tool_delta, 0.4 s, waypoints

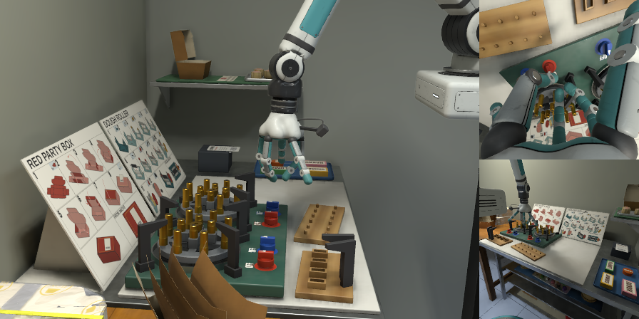R 98 350 1294, -4 100 -5, -98 -5 -18, 18, tips 0 -17 147, 113 -37 129, 10 14 147, -10 14 147, -113 -37 129. Base. Camera 525, 0 24 97, 100 -2 0

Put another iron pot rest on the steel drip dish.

R589482505500499437499t500500500i500500500m500500500r500500500l500500500 B500500500
